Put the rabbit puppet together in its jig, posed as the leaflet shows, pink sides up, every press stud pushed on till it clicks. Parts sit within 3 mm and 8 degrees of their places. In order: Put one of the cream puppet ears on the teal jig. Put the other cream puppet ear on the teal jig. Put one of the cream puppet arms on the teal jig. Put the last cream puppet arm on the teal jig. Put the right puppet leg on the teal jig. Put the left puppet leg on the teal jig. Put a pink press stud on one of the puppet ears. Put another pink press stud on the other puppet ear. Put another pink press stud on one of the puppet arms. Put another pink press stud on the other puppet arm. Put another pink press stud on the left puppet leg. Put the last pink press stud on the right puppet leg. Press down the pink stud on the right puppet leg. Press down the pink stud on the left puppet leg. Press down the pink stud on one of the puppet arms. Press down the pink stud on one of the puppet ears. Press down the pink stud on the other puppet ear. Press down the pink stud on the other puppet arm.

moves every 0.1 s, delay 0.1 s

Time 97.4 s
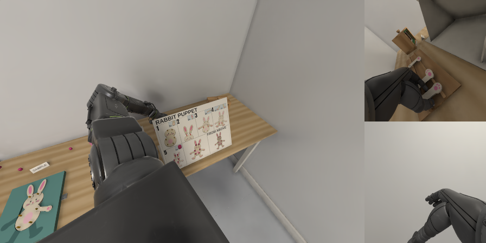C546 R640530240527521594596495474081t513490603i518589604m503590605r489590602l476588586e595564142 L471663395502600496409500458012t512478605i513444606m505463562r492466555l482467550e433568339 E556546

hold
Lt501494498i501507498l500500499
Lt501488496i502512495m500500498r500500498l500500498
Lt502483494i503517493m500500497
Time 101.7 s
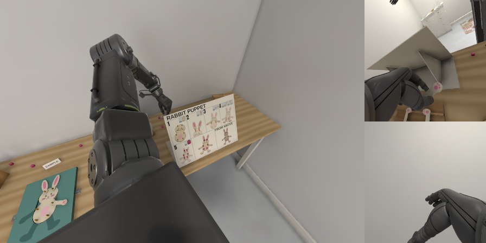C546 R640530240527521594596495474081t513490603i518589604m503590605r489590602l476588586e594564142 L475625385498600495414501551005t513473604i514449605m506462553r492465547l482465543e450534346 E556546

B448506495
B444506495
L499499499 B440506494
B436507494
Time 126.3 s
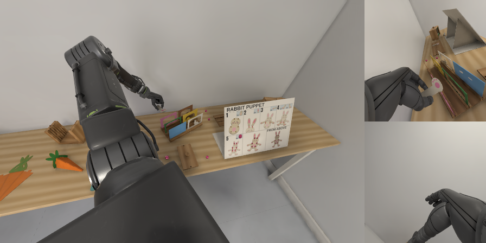C546 R641531240527521594596495473081t513490603i518589604m503590605r489590602l476588586e595564143 L465625399514597481420500440006t513472604i513446605m506462553r491465547l482466543e439534341 E556546

B469519544
B457525557
B450529566
B447531570
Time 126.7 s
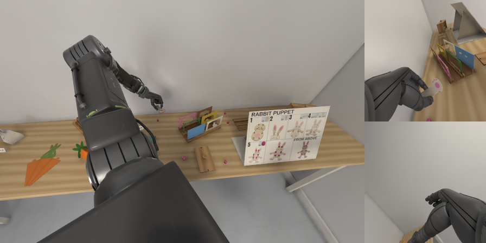C546 R639531239527521594596495474081t513490603i518589604m503590605r489590602l476588586e594564139 L463625398514597481420499440006t513472604i513446605m506462553r491465547l482466543e442533341 E556546

B448530569
B453527563
B461522554
B472517540
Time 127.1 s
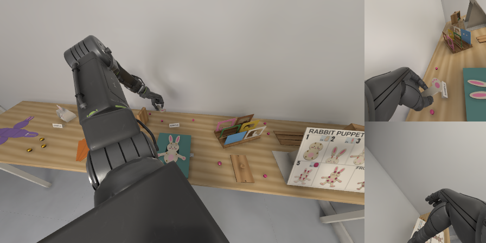C546 R641530240527521594596494474081t513490603i518589604m503590605r489590602l476588586e596564139 L465625398514597480420500440006t513472604i513446605m506462553r491465547l482466543e444534341 E556546

B484510523
hold
hold
hold
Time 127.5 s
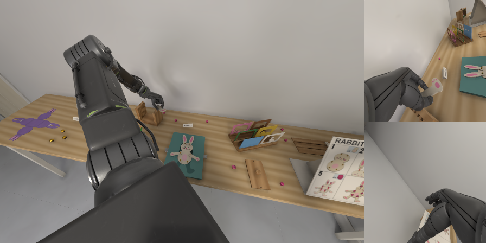C546 R641530239527521594596494473081t513490603i518589604m503590605r489590602l476588586e596564142 L466625398514597481420500440006t513472604i513446605m506462553r491465547l482466543e439533340 E556546

hold
hold
hold
hold
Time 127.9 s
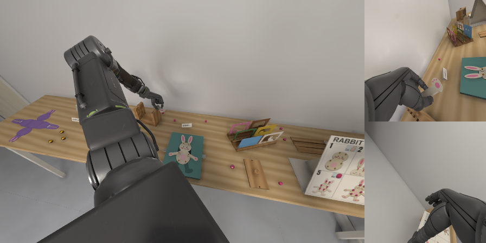C546 R640531240527521594596495474081t513490603i518589604m503590605r489590602l476588586e594564142 L464625398514597481420499440006t513472604i513446605m506462553r491465547l482466543e438534340 E556546

hold
hold
hold
hold
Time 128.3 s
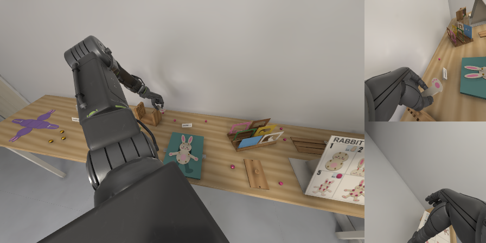C546 R641531240527521594596495474081t513490603i518589604m503590605r489590602l476588586e594564142 L464625398514597480420499440006t513472604i513446605m506462553r491465547l482466543e438534340 E556546

L503501491500501500500
L509503481500503500500
L518506466500506500500
L525508454500508500500
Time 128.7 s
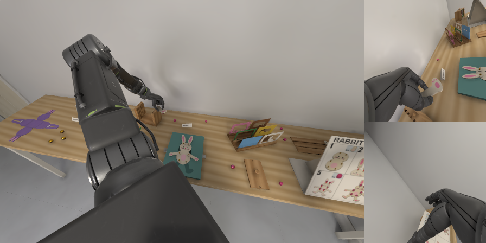C546 R640531240527521594596495474081t513490603i518589604m503590605r489590602l476588586e595564142 L466626395513597480419499442006t513472604i513446605m506462553r491465547l482466543e438533340 E556546

L531509443500510500500
L534511436500511500500
L536512432500511499500
L537512430500512499500
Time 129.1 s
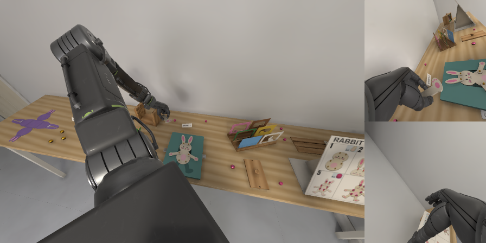C546 R640531240527521594596495473081t513490603i518589604m503590605r489590602l476588586e594564142 L476629378511597479413499451006t513472604i513446605m506462553r491465547l482466543e436528337 E556546

L537512430499512499500
L537512430499512500500
L537512430499512500500
L537513430500512500500
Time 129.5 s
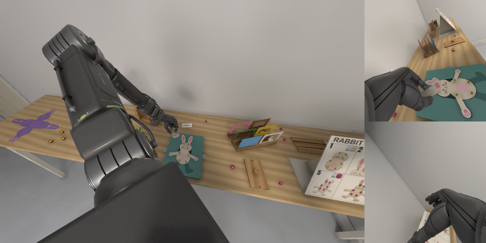C546 R641531240527521594596495474081t513490603i518589604m503590605r489590602l476588586e595564143 L487633358509597478408500461006t513472604i513446605m506462553r491465547l482466543e433528335 E556546

L537515431500513499500
L536519433500513499500
L531527442499513499500
L525534453499512500500
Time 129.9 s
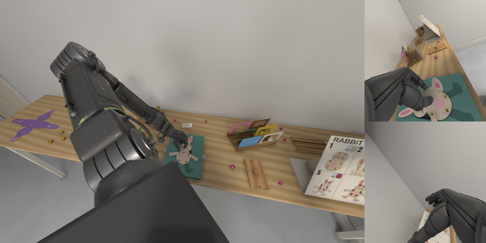C546 R641531240527521594596495474081t513490603i518589604m503590605r489590602l476588586e594564143 L500639334506597477403500475006t513472604i513446605m506462553r491465547l482466543e430537336 E556546

L516535469500509500500
L508529483
L503519493
L500511498500501500500
